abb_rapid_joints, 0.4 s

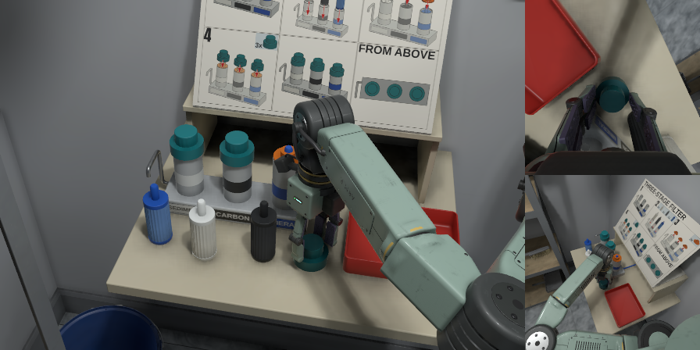R joints -82 100 76 127 73 95 -22, 578 108 43, 0 0 -100, 42 91 0, 55. Torso joints 558. Base. Camera 398 799 791, 28 -71 -65, -93 -38 1
MoveAbsJ [-82.1,100.2,76.0,126.9,73.4,94.9,-21.8], vmax, fine, tool0;
g_MoveTo 54.6;
Set_torso [558.0];
Set_base [0.0,0.0,0.0];

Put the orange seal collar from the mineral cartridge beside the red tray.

MoveAbsJ [-81.5,101.2,71.0,124.7,69.8,98.8,-10.6], vmax, fine, tool0;
g_MoveTo 40.6;
Set_base [-0.2,0.0,0.0];
